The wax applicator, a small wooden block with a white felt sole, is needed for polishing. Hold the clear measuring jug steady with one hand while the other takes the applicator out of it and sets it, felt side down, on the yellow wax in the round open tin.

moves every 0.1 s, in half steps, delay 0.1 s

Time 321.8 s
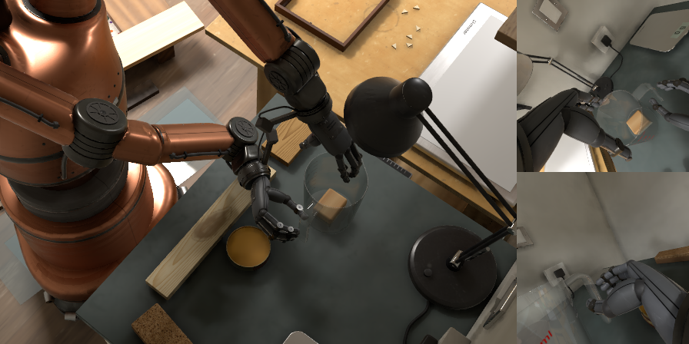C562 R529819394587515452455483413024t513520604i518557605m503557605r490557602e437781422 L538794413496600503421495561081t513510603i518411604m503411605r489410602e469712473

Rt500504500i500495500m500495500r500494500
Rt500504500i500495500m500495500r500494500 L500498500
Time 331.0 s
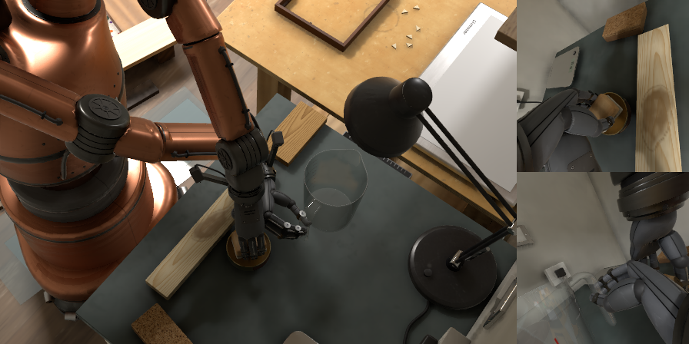C562 R529819394586515452455483413005t513530604i518549605m503546606r489543602e438781423 L501829395495597524480476595042t516463603i517408603m503409606r489411602e471731462

L499508498
L498506501
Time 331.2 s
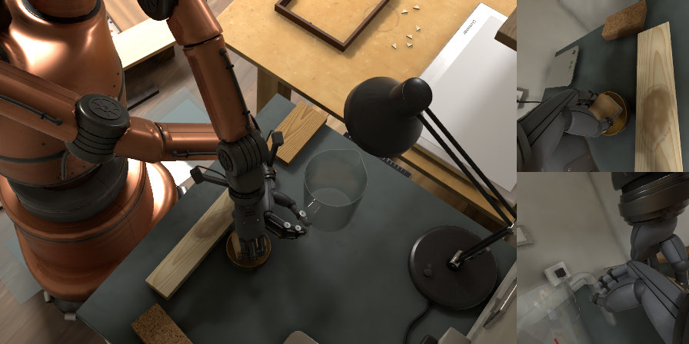C562 R529819394586515452455483413005t513530604i518549605m503545606r489543602e438781423 L501829395495597524480476595042t515463603i517408603m503409607r489412602e472732462

hold
hold
Lt495511502i501494497m500489497r499488496
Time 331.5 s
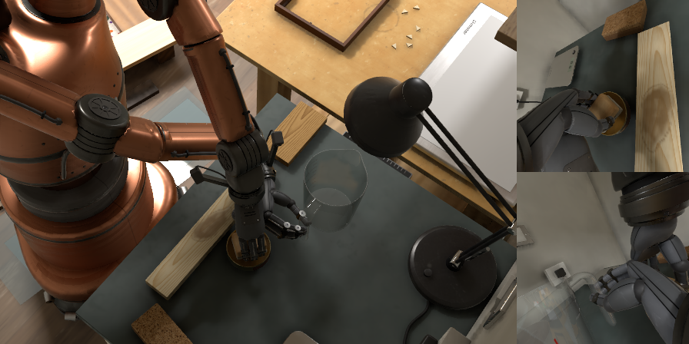C562 R529819394586515452455483413005t513530604i518549605m503546606r489543602e438781423 L501830395495597524480476595042t515463603i517408603m503409607r489412602e472733462

Lt493516501i502495497m500487496r498488496
Lt493516501i502495497m500487496r498488495
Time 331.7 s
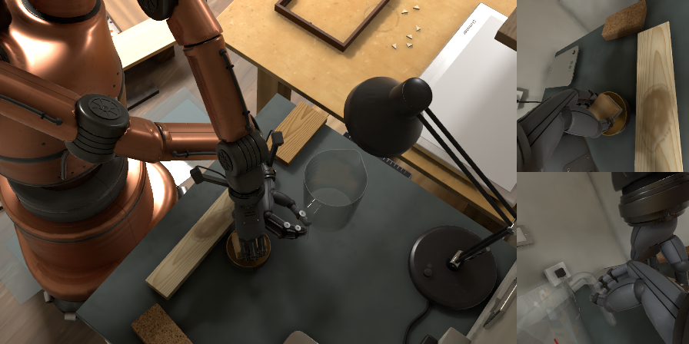C562 R529819394586515452455483413005t513530604i518549605m503546606r489543602e438781423 L501830395495597524480476595048t513466603i518406602m503405606r489407601e472733462

Lt497514501i501492496m500490496r499492496
Lt502501501i500495498m500496499r500498499
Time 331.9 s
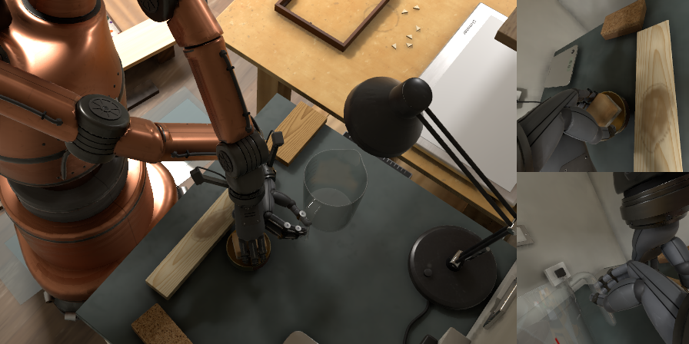C562 R530819394586515452455483413005t513530604i518549605m503545606r489543602e438781423 L501830395495597524480476595065t509477604i519403600m503396603r487399598e472733461

Lt503495500m500499499r501501501
Lt503493500i500499500
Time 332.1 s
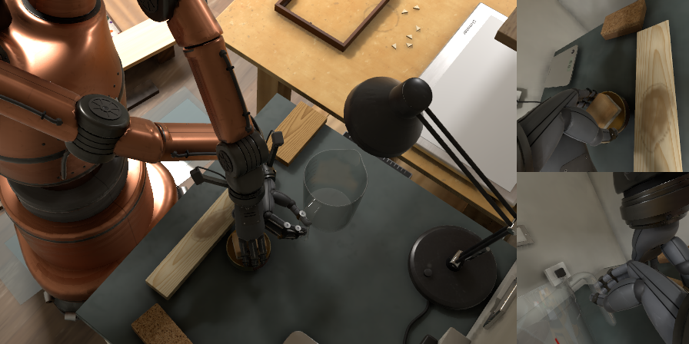C562 R529819394586515452455483413005t513530604i518549605m503546606r489543602e438781423 L501830395495597524480476595071t510479604i519398598m503393602r487397597e472733461

Lt502495500m501501500
hold
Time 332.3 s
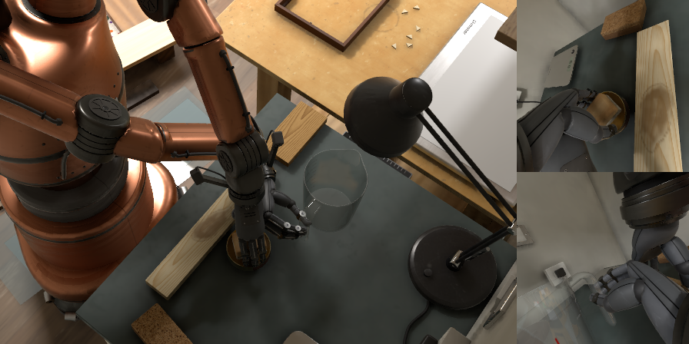C562 R529819394586515452455483413005t513530604i518549605m503546606r489543602e438781423 L501830395495597524480476595066t512475604i519398598m503394602r488399598e472733461

hold
Rt500511496i500496499m500495498 L489482498e488482497
Rt500504499i500499500m500498499 L476462495t500499500e478464497
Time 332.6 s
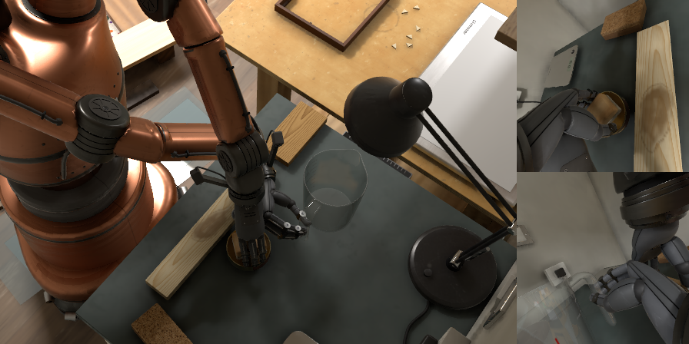C562 R529819394586515452455483413005t513530604i518549605m503546606r489543602e438781423 L501830395495597524480476595065t512473604i519397598m504394602r488399598e472733461

R498498501t500499500i500501500m500501500r500501500 L467440492
Rt500497500i500503500m500503500r500503500 L462426493
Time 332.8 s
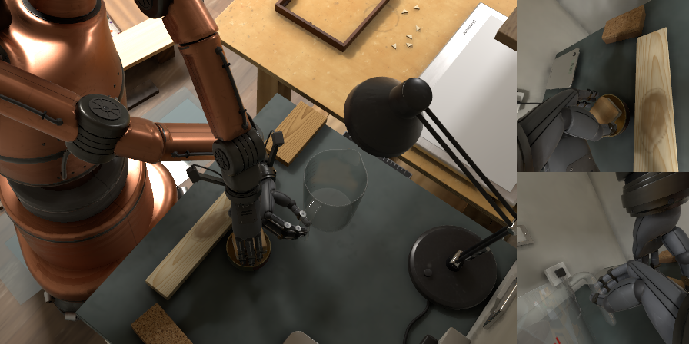C562 R529819394586515452455483413006t513529604i518550605m503546606r489543602e438781423 L498825394495597524480476595065t513473605i519397598m504394602r488399598e468726461

R494498505t500495500i500505500m500505500r500506500 L462414499
R486496508t500485500i500515500m500515500r500519500 L462412506
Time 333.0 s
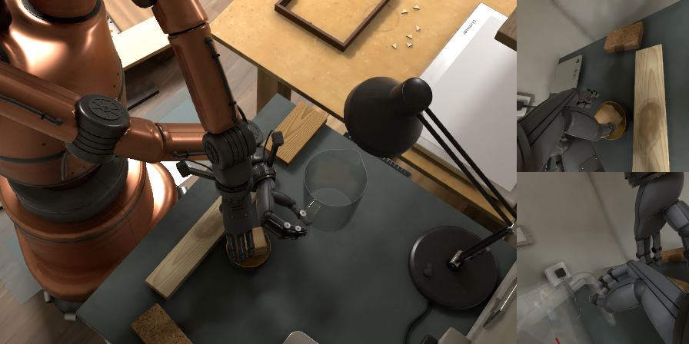C562 R529819394586515452455483413009t513528604i518551605m503547606r489544602e438781423 L495819393495597524480476595064t513473605i519397598m504394602r488399598e466723462

R471494514t500488500i500511500m501511499 L464418515
R457492522t500492500i500507500m501511499 L467428522500498500500
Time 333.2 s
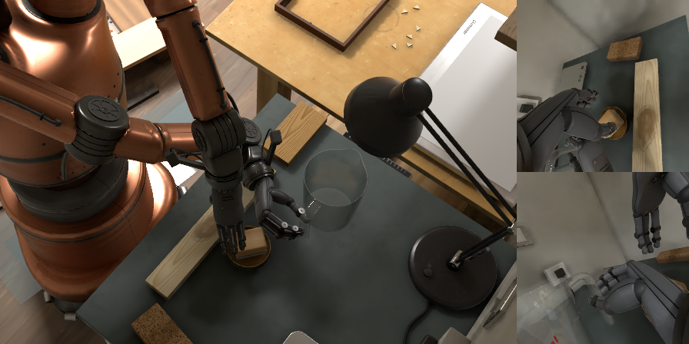C562 R528819395587515452455483412019t513523604i518556605m503552606r489551602e437780421 L491809394495597524481476595064t513473605i519397598m504394602r488399598e462715464

R447492527500502500500t500498500 L468444524
R444490529m500503500 L470460523
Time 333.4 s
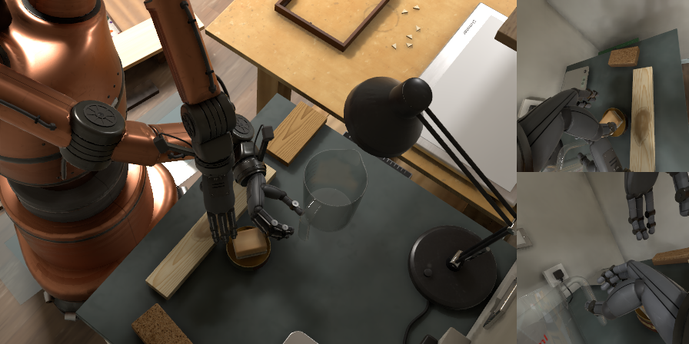C562 R524818397587515452455483412033t513515604i518563605m504560605r489562602e436778417 L487801396495597524480476595064t513473605i519397598m504394602r488399598e459708468

R453492525 L478474517
R466494518r501501500 L484484512
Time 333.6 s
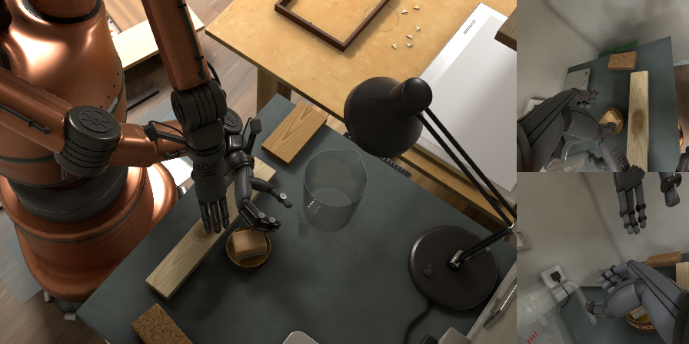C562 R518817400586515452454483413035t513515604i518563605m504563605r489563602e435776413 L484797399495597524480476595064t513473605i519397598m504394602r488399598e457703470

R483496510
L497498502
